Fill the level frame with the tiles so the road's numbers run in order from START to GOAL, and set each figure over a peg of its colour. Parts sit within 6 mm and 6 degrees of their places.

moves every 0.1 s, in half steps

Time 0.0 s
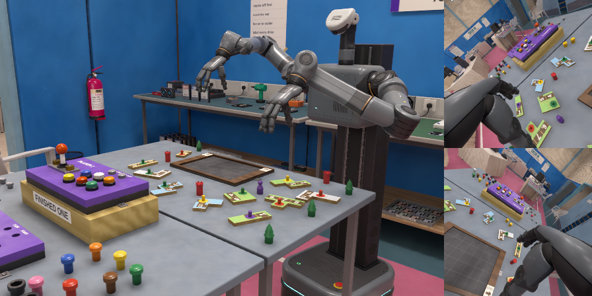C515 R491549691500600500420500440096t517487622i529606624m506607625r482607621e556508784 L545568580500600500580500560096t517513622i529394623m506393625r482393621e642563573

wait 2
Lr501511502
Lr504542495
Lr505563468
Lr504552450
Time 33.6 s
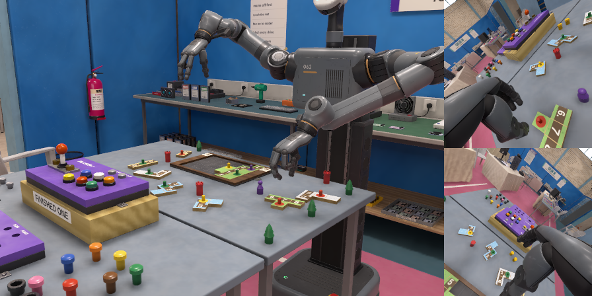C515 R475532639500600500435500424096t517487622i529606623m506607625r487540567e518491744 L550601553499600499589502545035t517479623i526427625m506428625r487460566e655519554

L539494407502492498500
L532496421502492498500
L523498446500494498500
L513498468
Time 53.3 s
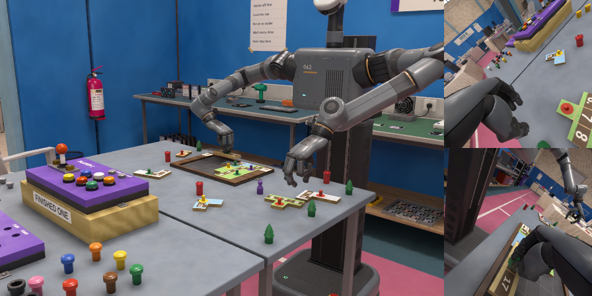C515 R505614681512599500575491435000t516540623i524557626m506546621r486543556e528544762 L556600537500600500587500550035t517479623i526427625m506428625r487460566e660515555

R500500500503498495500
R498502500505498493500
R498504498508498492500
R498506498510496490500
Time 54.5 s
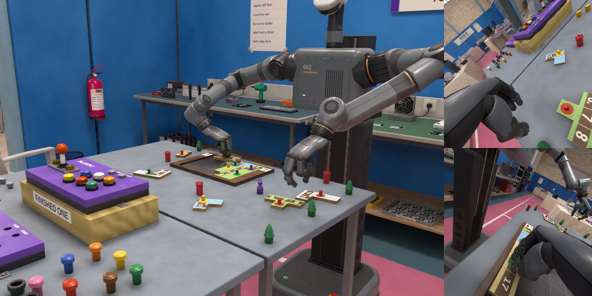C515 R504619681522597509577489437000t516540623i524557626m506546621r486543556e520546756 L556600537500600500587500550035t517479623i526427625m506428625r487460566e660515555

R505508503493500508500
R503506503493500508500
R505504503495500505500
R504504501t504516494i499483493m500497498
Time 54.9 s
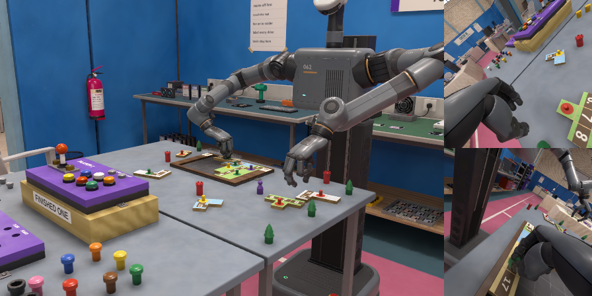C515 R505620681518598505577490437000t516540623i524557626m506546621r486543556e523546758 L556600537500600500587500550035t517479623i526427625m506428625r487460566e660515555

Rt501505498i499494498m500499499e498494500
R502502500t500499500i500501500m500501500
Rt500499500i500501500m500502500
Rt500498500i500502500m500503500
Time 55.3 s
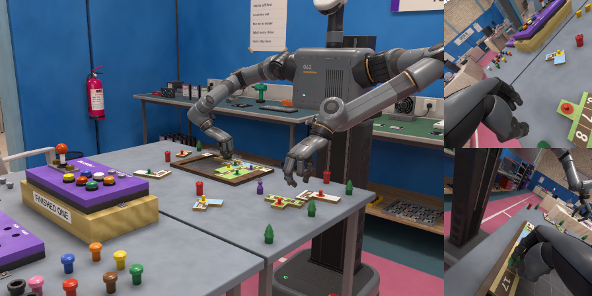C515 R505621681518598505577490437000t516538623i525559626m506547620r486543556e523545758 L556600537500600500587500550035t517479623i526427625m506428625r487460566e660515555

Rt500497500i500502499m500503500
Rt500493500i501505499m500509502r500499502
Rt500491501i501506499m500515504r500499505
Rt500490501i500503499m500517504r500499505
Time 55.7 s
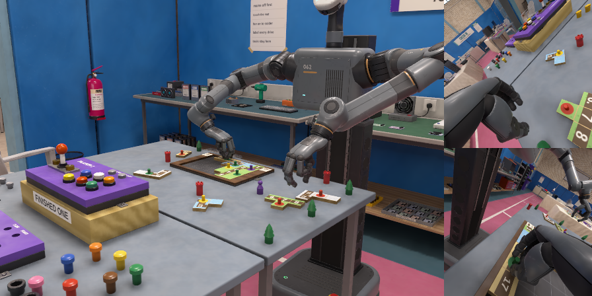C515 R505621681518598505577490437013t516532623i525565625m506558623r487542559e523545758 L556600537500600500587500550035t517479623i526427625m506428625r487460566e660515555

Rt501492501i500500499m500515504r500499505
R500502502500502500500t501495501i500498500m500505502r500499505
R500492502t501495500i500501500m500500501r500499505
R500472502i500501500m500497499
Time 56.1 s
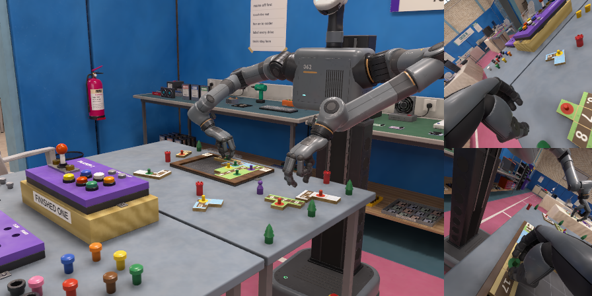C515 R505620681518598505577490437022t517527624i525564625m506567625r487541565e523545759 L556600537500600500587500550035t517479623i526427625m506428625r487460566e660515555

R497454488500502500500t500500501m500498499
R492448463500510500500t500503500
R487458433498516502500t500504500
R484478409498522502500e464508469
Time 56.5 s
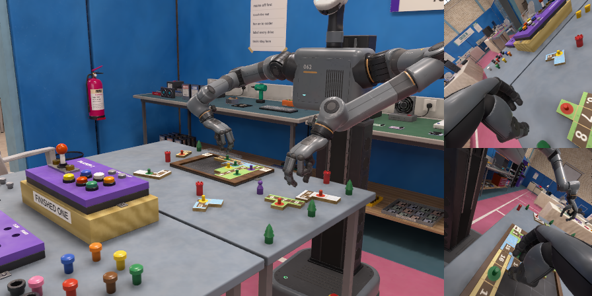C515 R503610671517599503571490430020t517528624i525565624m506565624r487541566e521544757 L556600538500600500587500550035t517479623i526427625m506428625r487460566e660515555

R481492396498528502500e456512457
R480498390499528504500
R482498389497528505500
R484498389497530505500
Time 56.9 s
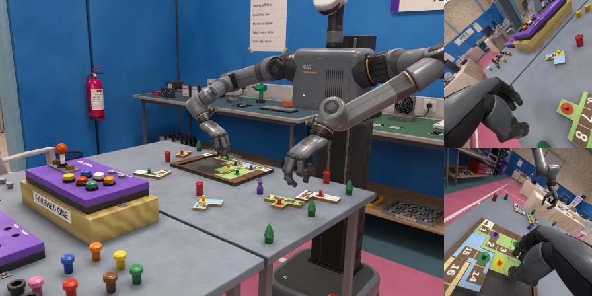C515 R499609647515599500555491417020t517529624i525565624m506565624r487541566e512548747 L556600537500600500587500550035t517479623i526427625m506428625r487460566e660515555

R484500389497530505500
R481500387497528507500
R482500389499528506500
R484500389499530506500
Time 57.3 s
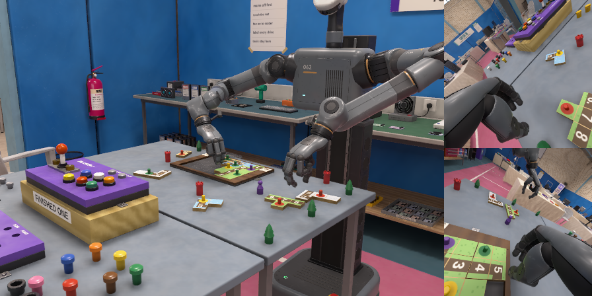C515 R495609626511599497539493408020t517529624i525565624m506565624r487541566e505555733 L556600537500600500587500550035t517479623i526427625m506428625r487460566e660515555

R484500389499530506500
R484500389499528504500
R484502389499528504500
R482502389499530506500
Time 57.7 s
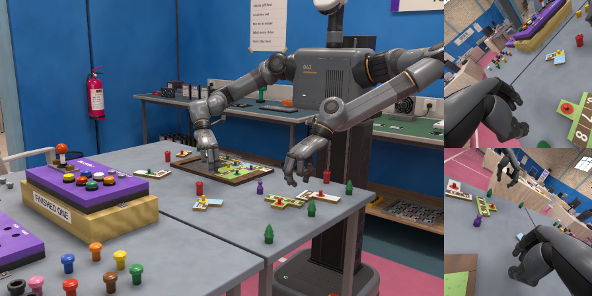C515 R491609602507600495518494402020t517529624i525565624m506565624r487541566e501563714 L556600537500600500587500550035t517479623i526427625m506428625r487460566e660515555

R484502389499530506500
R484502389501528506500
R484508391501528506500
R485514395501528506500
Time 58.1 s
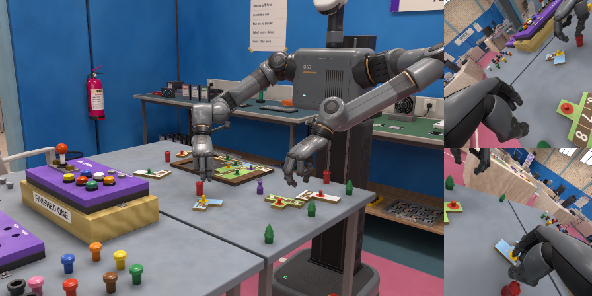C515 R486610575502600496495496400020t517529624i525565624m506565624r487541566e502567692 L556600537500600500587500550035t517479623i526427625m506428625r487460566e660515555

R489522412501522506500
R493526442501514504500
R498524472498508502500
R498514490498504502500
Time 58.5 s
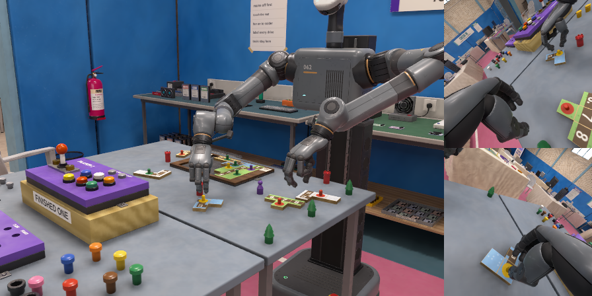C515 R484614565500600496485496401020t517529624i525565624m506565624r487541566e506568678 L556600537500600500587500550035t517479623i526427625m506428625r487460566e660515555

hold
hold
R502500502
hold
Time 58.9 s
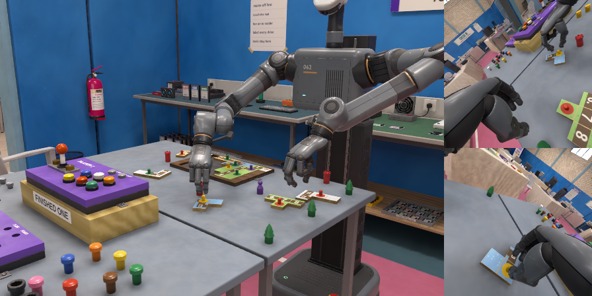C515 R484615564500600496485496401020t517529624i525565624m506565624r487541566e506568677 L556600537500600500587500550035t517479623i526427625m506428625r487460566e660515555

hold
R500500500
hold
R496508501
R492518502
R494526501
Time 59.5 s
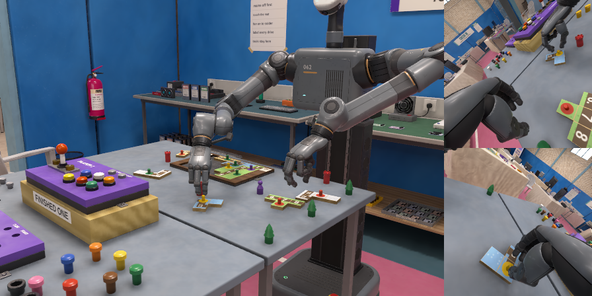C515 R483617565499600496485496401020t517529624i525565624m506565624r487541566e507569677 L556600537500600500587500550035t517479623i526427625m506428625r487460566e660515555

R498528500t500502500i500499500m500498500
R500524500t500505500i500496500m500495500
R500518500
Rt500504500i500496500m500495500
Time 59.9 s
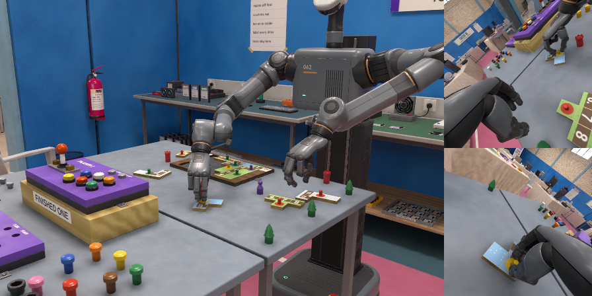C515 R483622564500600496485496401013t517532624i525562624m506561625r487541566e508570677 L556600537500600500587500550035t517479623i526427625m506428625r487460566e660515555

Rt500504500i500496500m500495500
R500500500t500504500i500496500m500495500
Rt499504500i500495500m500495500
Rt499500500i500497500m500495500
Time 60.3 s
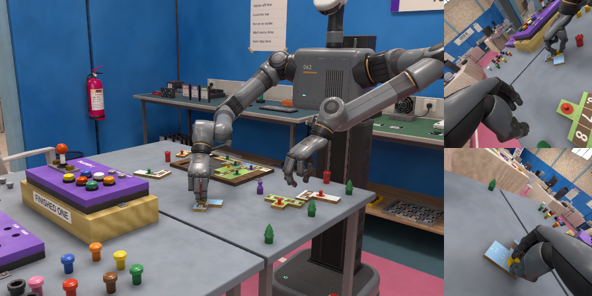C515 R483622564499600496485496401005t517535624i525559625m506556625r487541566e508570677 L556600537500600500587500550035t517479623i526427625m506428625r487460566e660515555

Rt501506498i500497499m500498499
R500498502t502514495i500494497m500496497r500500497
R500482502t503520492i499492496m500494495
R499458504i499491496r500500497
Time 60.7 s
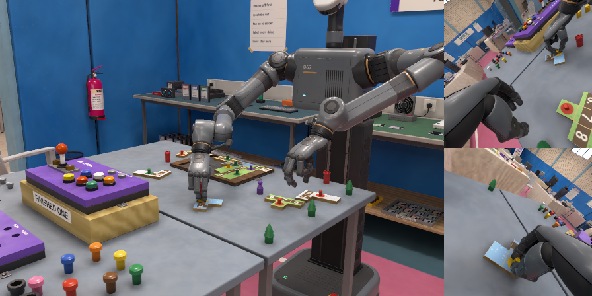C515 R483621565500600496485496401000t517539623i525558625m506552623r487541564e508570677 L556600537500600500587500550035t517479623i526427625m506428625r487460566e660515555

R500432520500494500500i499488496m500495498r500500497
R502420545500488500500t503514495i499485495m500498500r500500497
R502438573498482500500t503516494i499484494m500498500
R503466598498476498500t504519492i499483493m500497499r500500497
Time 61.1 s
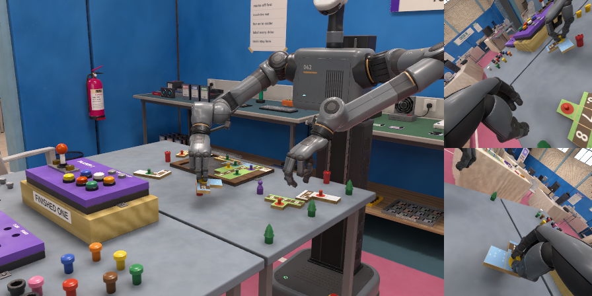C515 R484606573499600495493495400000t516541622i525559625m506549622r487541561e502566687 L556600537500600500587500550035t517479623i526427625m506428625r487460566e660515555

R506486611500472498500t505521490i499482492
R506496611500472498500t505521491i498481492m500496498r500501497
R507500613500470498500
R507500613500470498500
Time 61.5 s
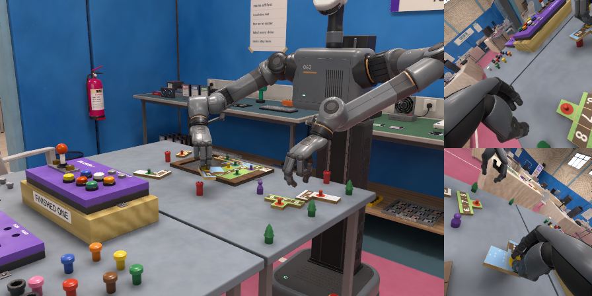C515 R485605595501600494511494401000t516542622i525559625m506548622r487541558e500563710 L556600537500600500587500550035t517479623i526427625m506428625r487460566e660515555

R507500613499472496500m500497499r500501499
R505500614499472496500
R507500613500470498500
R507500613500470498500
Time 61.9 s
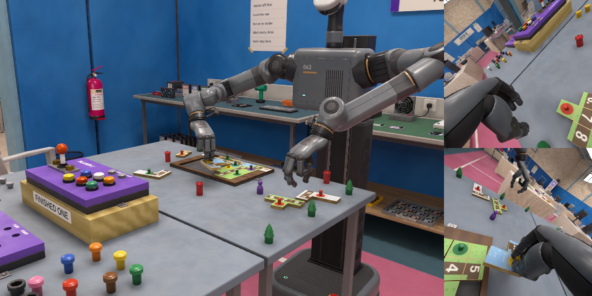C515 R487605622503600494534493406000t516542622i525559625m506548622r486542557e503555730 L556600537500600500587500550035t517479623i526427625m506428625r487460566e660515555

R507500613500472498500t505520491m500494496
R507500613499472496500
R507502615501470496500
R505504614502470498500e532466552
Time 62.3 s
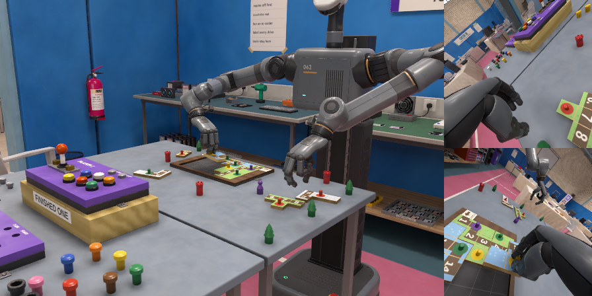C515 R489605646506600494554492416000t517542622i525559625m506547621r486542557e510547746 L556600537500600500587500550035t517479623i526427625m506428625r487460566e660515555

R505518605502474498500e532478544
R504534593502478498500e533494536
R503540561500484498500e520506518
R502538528
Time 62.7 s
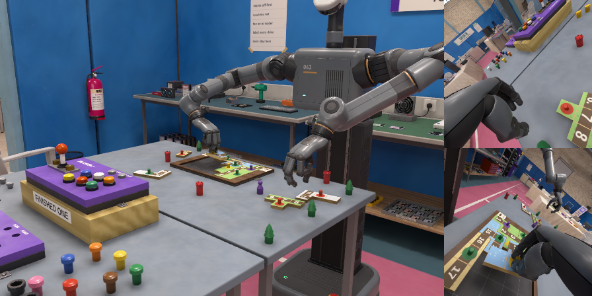C515 R490609664508600495566491425000t517542622i525559625m506547621r486542557e517545753 L556600538500600500587500550035t517479623i526427625m506428625r487460566e660515555

R500526508502498500500
R500510502t504514495i499484494m500498499r500501499
Rt504512496i499485494m500499499
Rt503512496
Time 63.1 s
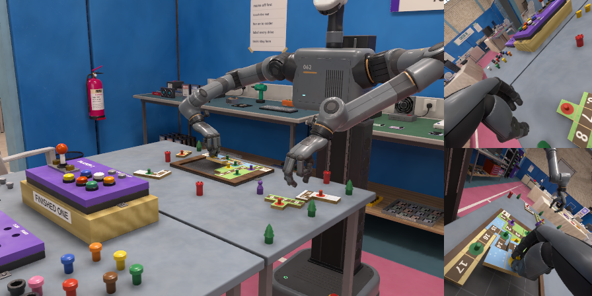C515 R490614666508600495567491427000t517541622i525559625m506547621r486543556e517546753 L556600537500600500587500550035t517479623i526427625m506428625r487460566e660515555

Rt503513495i499484494m500498499
hold
R498500500502500498500
R498500500503504495500
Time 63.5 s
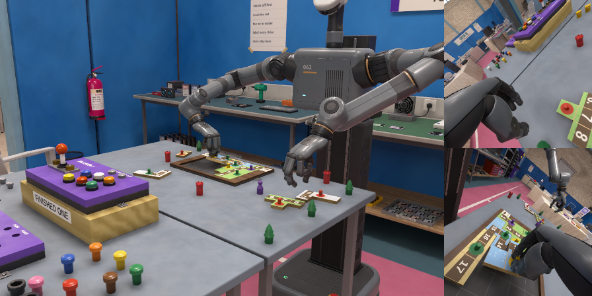C515 R490614666509600496567491426000t518541623i525559625m506547621r486543556e517546753 L556600537500600500587500550035t517479623i526427625m506428625r487460566e660515555

R498502500505506493500
R498506500504506491500
R498506500504508491500
R498506500506510490500
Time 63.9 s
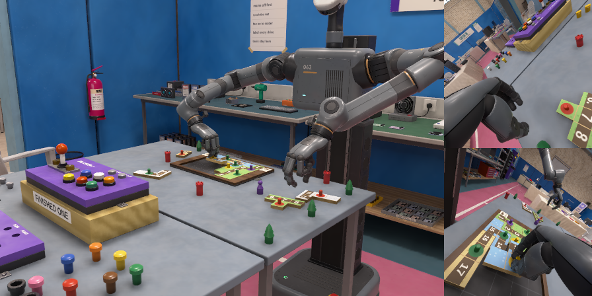C515 R489615667514599499563490423000t518541623i525559625m506547621r486543556e516547752 L556600537500600500587500550035t517479623i526427625m506428625r487460566e660515555

R498510500506508490500
R498514500505506493500
R498514500501504496500
R500514500
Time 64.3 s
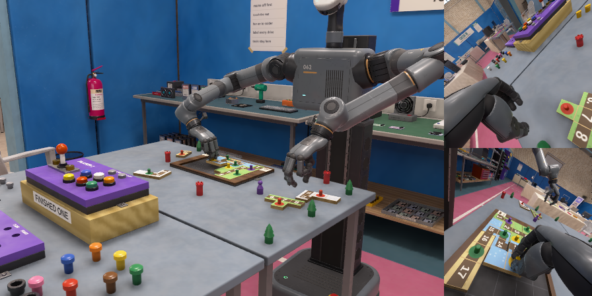C515 R489618667520598501558489419000t518541623i525559625m506547621r486543556e515549750 L556600537500600500587500550035t517479623i526427625m506428625r487460566e660515555

R500514500
R500514500500500500500t502512495
R502510500
R506504499
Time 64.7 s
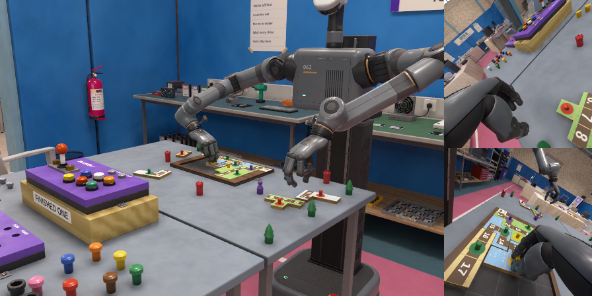C515 R489620667520598501558489419000t518541623i525559625m506547621r486543556e515550749 L556600537500600500587500550035t517479623i526427625m506428625r487460566e660515555

R506502501t501507498i499491497m500499500
R504502501t500501500i500499500m500501500
Rt500499500i500501500
Rt500499500i500502500m500502500
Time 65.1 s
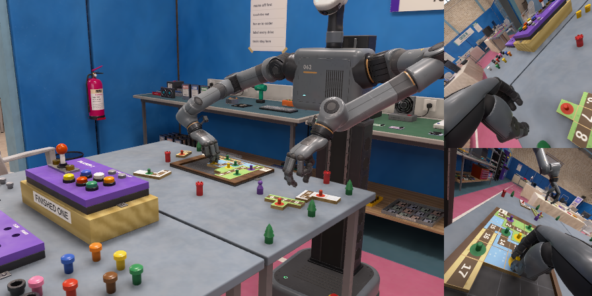C515 R490621667520598501558489419000t518539623i525560626m506547621r486543556e515550750 L556600537500600500587500550035t517479623i526427625m506428625r487460566e660515555

Rt500498499i500502499m500503500
Rt500497500i500502500m500504501
Rt500493500i500504499m500512502r500498503
R500500500t499493501m500515503r500497506
